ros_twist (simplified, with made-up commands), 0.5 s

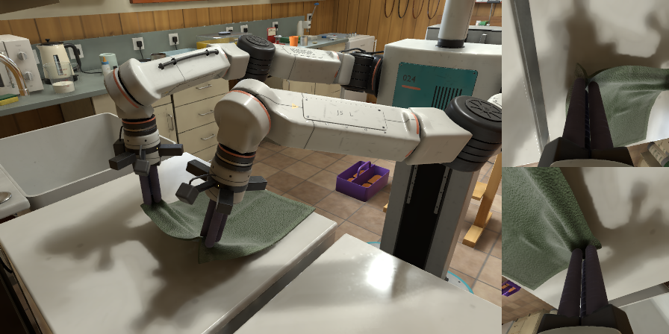R 805 -320 89, 2 0 -100, 97 26 2, 9. L 803 -122 88, 24 -19 -95, 23 -94 25, 9. Camera 1100 282 488, -63 -63 -46, -70 72 -2

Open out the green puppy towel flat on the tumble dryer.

right_twist: {linear: {x: 0.059, y: -0.001, z: -0.126}, angular: {x: -0.02, y: -0.12, z: 0.00}}
right_gripper: {position: 0.004}
left_twist: {linear: {x: 0.058, y: 0.002, z: -0.128}, angular: {x: -0.11, y: -0.17, z: 0.00}}
left_gripper: {position: 0.004}
